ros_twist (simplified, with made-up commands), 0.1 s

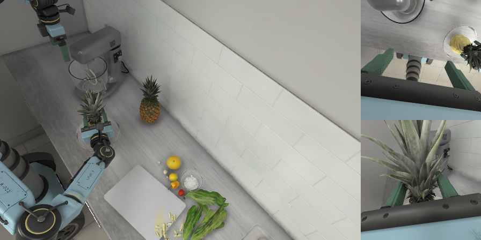R 400 -203 990, 31 95 1, 95 -31 8, 61. L 397 15 1163, 0 0 -100, 0 -100 0, 110. Camera 216 -851 1763, 46 43 -78, 77 -62 12

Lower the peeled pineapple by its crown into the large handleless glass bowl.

right_twist: {linear: {x: 0.000, y: 0.000, z: 0.000}, angular: {x: 0.00, y: 0.00, z: 0.00}}
right_gripper: {position: 0.056}
left_twist: {linear: {x: 0.000, y: 0.000, z: 0.000}, angular: {x: 0.00, y: 0.00, z: 0.00}}
left_gripper: {position: 0.110}
